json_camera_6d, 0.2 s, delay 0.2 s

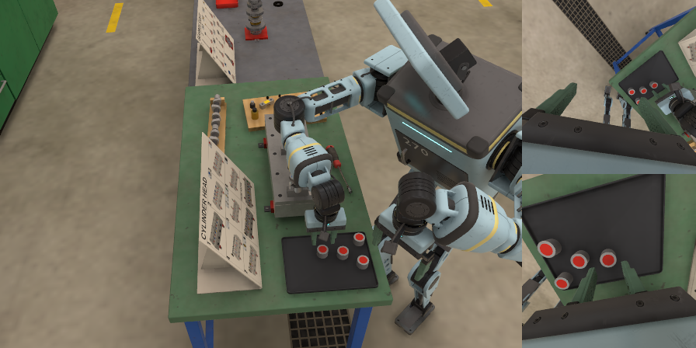R 187 198 1397, 4 69 72, -100 8 -2, 45. L 306 185 1039, 4 69 72, -63 -55 55, 110. Base. Camera 1229, -4 -69 -72
{"right": {"position": [0.187, 0.198, 1.397], "rotation": [0.070, 0.719, -0.692, -0.997, 0.077, -0.021], "gripper": 0.045}, "left": {"position": [0.306, 0.185, 1.039], "rotation": [-0.776, 0.475, -0.414, -0.629, -0.546, 0.553], "gripper": 0.110}, "base": [0.000, 0.000, 0.000]}

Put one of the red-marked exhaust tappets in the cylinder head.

{"right": {"position": [0.187, 0.203, 1.402], "rotation": [0.070, 0.717, -0.694, -0.997, 0.076, -0.022], "gripper": 0.045}, "left": {"position": [0.306, 0.185, 1.039], "rotation": [-0.776, 0.475, -0.414, -0.629, -0.546, 0.553], "gripper": 0.110}, "base": [0.000, 0.000, 0.000]}
